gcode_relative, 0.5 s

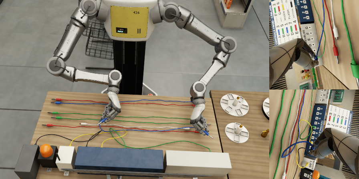R 629 -105 97, 57 -60 -56, 72 69 0, 1, tips 16 37 135, 18 61 137, 7 48 67, -11 47 60. L 671 434 78, 58 60 -55, -72 70 0, 1, tips 17 -38 134, 19 -61 136, 7 -49 68, -11 -46 60. Base. Camera 1385 49 1246, -65 0 -76, -3 100 3

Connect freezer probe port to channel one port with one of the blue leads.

T1 G91 G1 X6.9 Y119.7 Z0.1 A0.0 B0.4 C17.6 S0.0
T1 M100 (thumb) 2.0 10.1 -6.0
T1 M100 (index) 2.4 -9.0 -6.4
T2 G91 G1 X18.6 Y-15.1 Z10.1 A-0.1 B0.3 C-17.3 S0.0
T2 M100 (thumb) 0.0 -1.0 -1.0
